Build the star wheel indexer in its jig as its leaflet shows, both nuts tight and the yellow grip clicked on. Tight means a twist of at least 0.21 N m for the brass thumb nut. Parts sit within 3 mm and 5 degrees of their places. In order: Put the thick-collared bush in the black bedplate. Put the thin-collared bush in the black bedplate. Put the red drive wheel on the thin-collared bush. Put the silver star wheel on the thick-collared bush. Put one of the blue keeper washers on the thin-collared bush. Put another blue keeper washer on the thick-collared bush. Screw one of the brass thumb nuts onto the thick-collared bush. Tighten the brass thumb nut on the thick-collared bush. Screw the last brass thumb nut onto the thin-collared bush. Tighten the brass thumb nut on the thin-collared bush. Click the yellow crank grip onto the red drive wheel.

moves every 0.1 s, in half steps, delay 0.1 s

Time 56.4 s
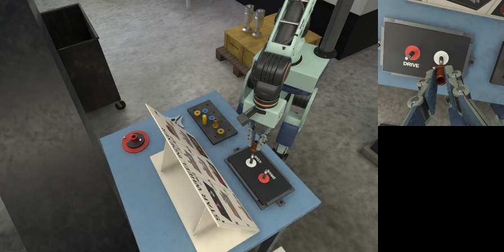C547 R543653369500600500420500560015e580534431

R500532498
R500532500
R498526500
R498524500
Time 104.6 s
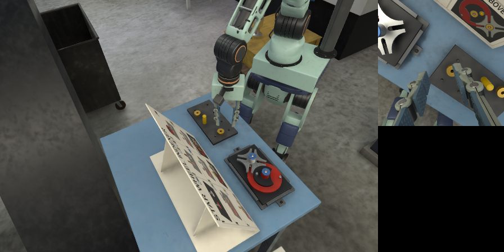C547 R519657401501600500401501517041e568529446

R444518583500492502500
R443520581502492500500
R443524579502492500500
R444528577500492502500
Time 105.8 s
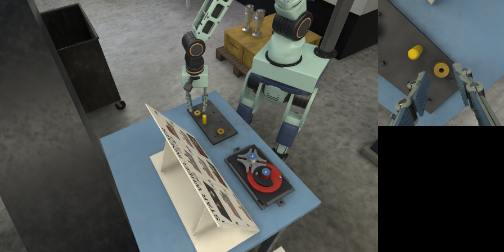C547 R497672432500600500400500506041e551534450

R500504500
R500516500
R500530502
R500534500
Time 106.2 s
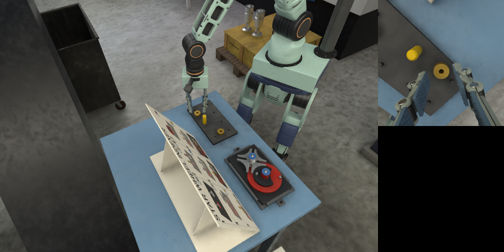C547 R497676433500600500400500506041e549536449

R500528500
R500516500
hold
hold
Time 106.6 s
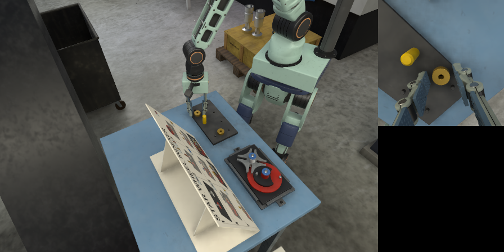C547 R497679433500600500400500507041e546538448

R500498500500500500460
hold
R500500500
hold
hold
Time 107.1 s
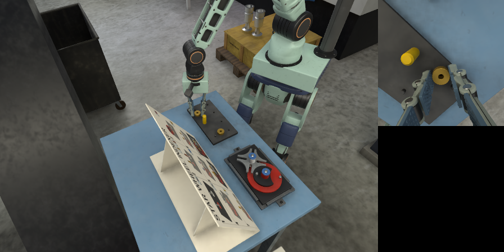C547 R497679433500600500400500507027e546538448

hold
hold
hold
R500484500
R502464498500498500500
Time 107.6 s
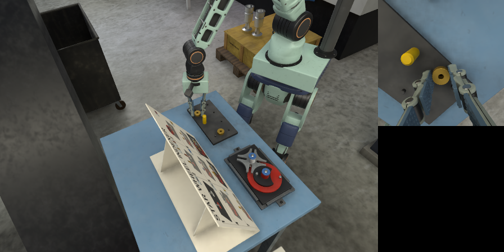C547 R497678433500600500400500507027e547537448

R509440486500488500500
R521428473502474500500
R532434457502456500500
R540448445500442500500
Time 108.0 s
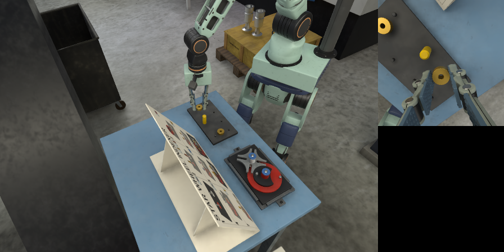C547 R501664427499600500401499487027e557531452

R543460440500436498500
R546468435502432498500
R547472431500432500500
R547474431500434500500
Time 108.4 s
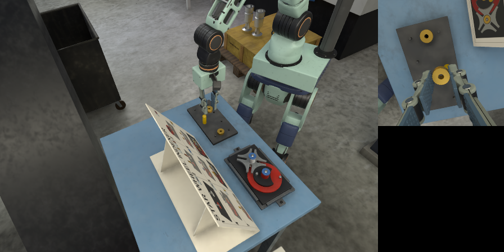C547 R511657413500600500420500441027e564528453

R547474433500434500500
R547476431500432498500
R547480431500434498500
R549484429500436498500
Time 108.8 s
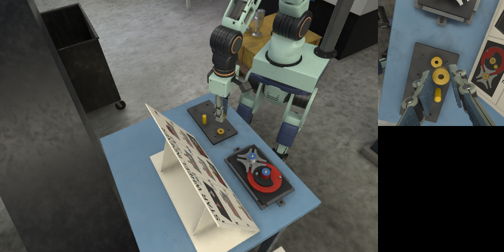C547 R520652400500600501453500412027e566528452

R550488426500434500500
R549494429500432500500
R549500429498432498500
R547504429498436498500
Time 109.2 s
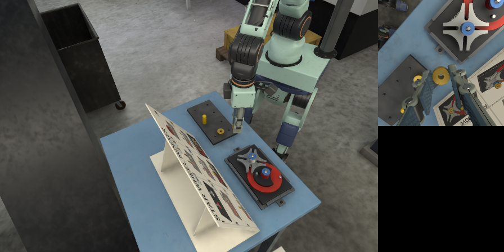C547 R533650383500600501508501400027e566530447

R549516429500444500500e495518458
R546526435500454500500
R532532455498472500500
R516530476498488500500
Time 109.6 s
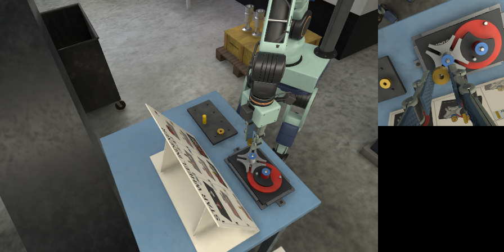C547 R542655370500600501541501409027e564534437

R505518493498496498500
hold
R498500502
hold
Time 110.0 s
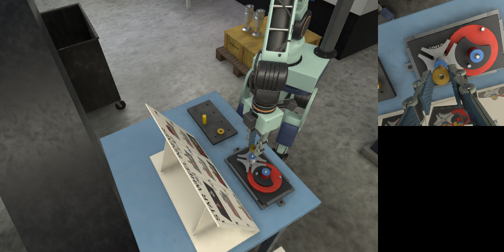C547 R542657369500600500543500410027e563535436

R500502500
R500514500
R500526500
R500528500
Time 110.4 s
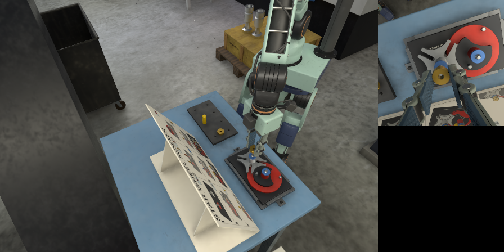C547 R542660369500600500543500410027e562536435

R500522502
R500516500
R500514500
hold
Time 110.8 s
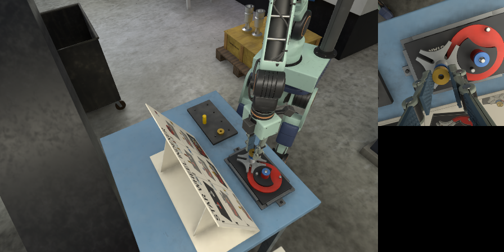C547 R543664369500600500543500410027e562537433

hold
R500504500500550500500
R500504500500600500500
R500504500500616500500
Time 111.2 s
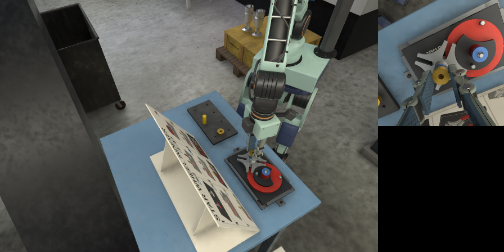C547 R543664369500600500508500400027e564537432

R500504500500618500500
R500504500500620500500
R500504500500620500500e533500483
R500504500500618500500
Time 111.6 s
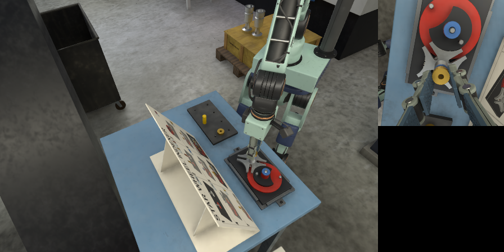C547 R543664369500600500428500431027e570537429

R500504500500618500500
R500504500500620500500
R500502500500620500500
R500502500500620500500
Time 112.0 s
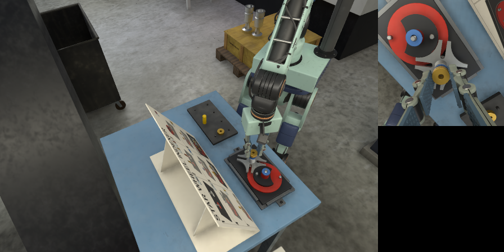C547 R543664369500600500401500513027e576537427

R500502500500618500500
R500502500500618500500e535508481
R500502502500618500500
R500502502500618500500
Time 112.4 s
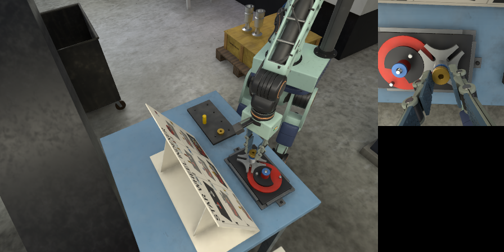C547 R542664369500600500439500579027e581538424

R500502502500618500500
R500502502500616500500
R500502502500620500500
R502502502500620500500e540518477
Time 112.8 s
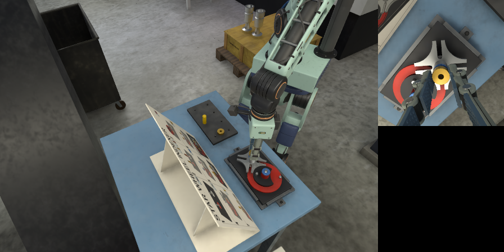C547 R542664369500600500535500594027e590541420

R502502502500616500500
R502502502502616500500
R502502502502618500500
R502502502502618500500
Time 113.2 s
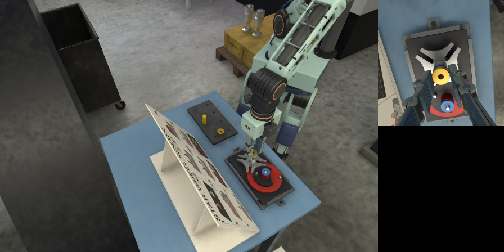C547 R542664369500600500594500533027e598545415

R502502502502610500500
R502502502500570500500
R502502502500526500500
hold
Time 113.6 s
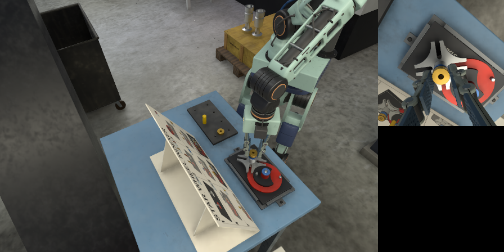C547 R542664369500600500598500480027e603548413

hold
R502502500502498500510
hold
hold
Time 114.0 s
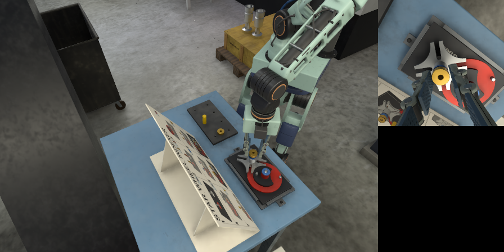C547 R543665369500600500598500481037e603548413

R500500500500500500500
R500500500500492500500
R500500500500450500500
R498500500500406500500e475482515
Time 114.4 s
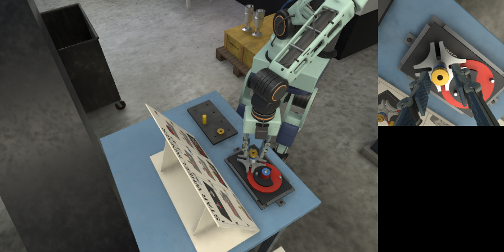C547 R543665369500600501600500497037e601547413

R498498500500386500500
R500500500500384500500
R500498500500384498500
R500498500500382498500
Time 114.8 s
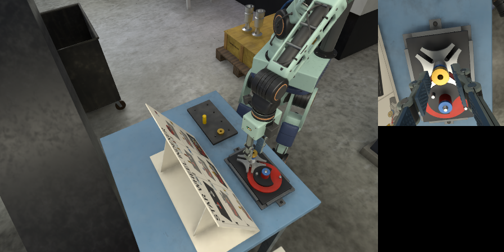C547 R543665369500600501567499574037e594543418

R500500498500382500500
R500500500500380500500
R500500500500382500500e471488516
R498500502500382500500
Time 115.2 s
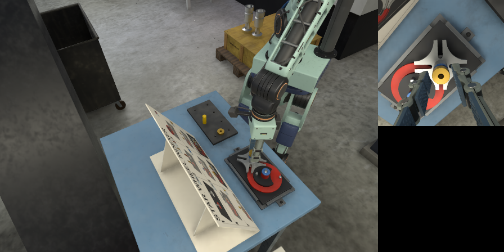C547 R543665369500600501485499599037e586539421

R500500500500382498500
R500498500500384498500
R500500500500382500500
R500500500500382500500
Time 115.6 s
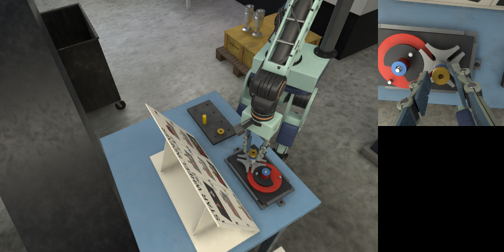C547 R543665369500600500413500550037e579538425

R500500500500382500500
R498500500500384500500e478498511
R500500500500382500500
R500500500500382500500
